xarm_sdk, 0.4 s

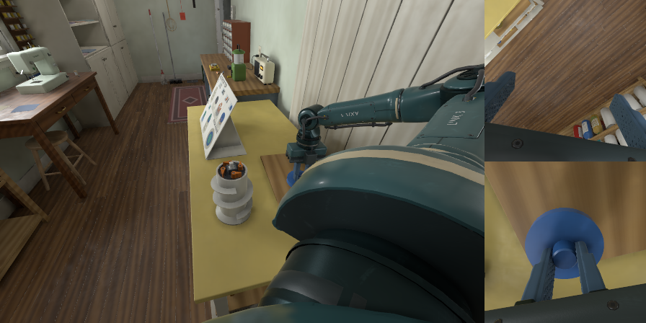R 251 -571 897, -6 5 -100, -69 -72 1, 25. L 409 81 1344, 0 0 -100, 0 100 0, 110. Base. Head -50 38. Camera 85 -66 1345, 51 -60 -62, -76 -64 0
right.set_servo_cartesian([250.9, -571.3, 896.5, 179.7, 4.3, -43.6])
right.set_gripper_position(192)
left.set_servo_cartesian([408.5, 81.0, 1344.2, -180.0, 0.0, -179.9])
left.set_gripper_position(850)
base.move(0.0, 0.0, 0.0)
head.move(-49.9, 38.0)

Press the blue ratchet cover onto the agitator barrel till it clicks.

right.set_servo_cartesian([282.8, -509.0, 973.6, 179.7, 4.2, -44.1])
right.set_gripper_position(6)
left.set_servo_cartesian([408.5, 81.0, 1344.1, -180.0, 0.0, -179.9])
base.move(-0.1, -0.1, 0.0)
head.move(-49.8, 38.0)
